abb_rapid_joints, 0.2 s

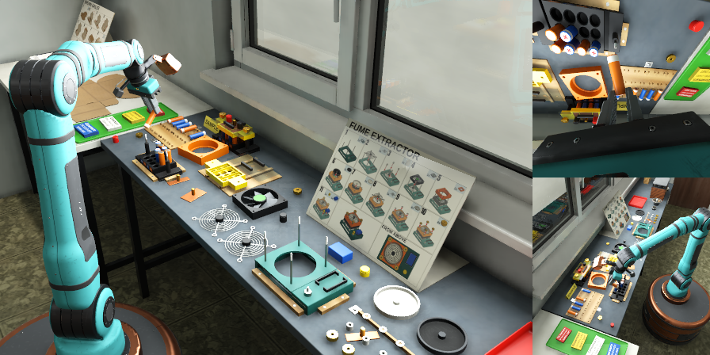R joints -66 1 103 -12 58 34, 373 593 169, 29 20 -94, -59 80 -1, 17. Base. Camera 180 -1197 894, 27 83 -49, 95 -32 -2
MoveAbsJ [-65.7,1.2,103.3,-12.3,58.3,34.0], vmax, fine, tool0;
g_MoveTo 16.7;
Set_base [0.0,0.0,0.0];

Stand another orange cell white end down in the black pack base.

MoveAbsJ [-71.4,-1.7,108.6,-33.6,57.1,69.7], vmax, fine, tool0;
g_MoveTo 0.0;
Set_base [-0.1,0.1,0.0];
